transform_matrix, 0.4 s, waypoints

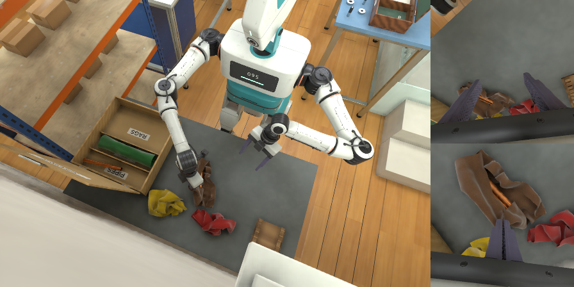R 593 -68 887, 8 1 -100, 45 89 4, 3. L 393 119 939, 30 -21 -93, 36 93 -9, 90. Base. Camera 798 171 1983, -36 -20 -91, -44 90 -2
right matrix: -0.889 0.451 0.082 0.593 0.453 0.892 0.005 -0.068 -0.071 0.042 -0.997 0.887; gripper: 0.003
left matrix: -0.882 0.362 0.301 0.393 0.311 0.928 -0.205 0.119 -0.354 -0.088 -0.931 0.939; gripper: 0.090
base: 0.000 0.000 0.000

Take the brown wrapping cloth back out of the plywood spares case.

right matrix: -0.839 0.537 0.088 0.605 0.539 0.842 0.007 -0.076 -0.070 0.054 -0.996 0.863; gripper: 0.001
left matrix: -0.854 0.437 0.282 0.394 0.395 0.898 -0.196 0.109 -0.339 -0.056 -0.939 0.939
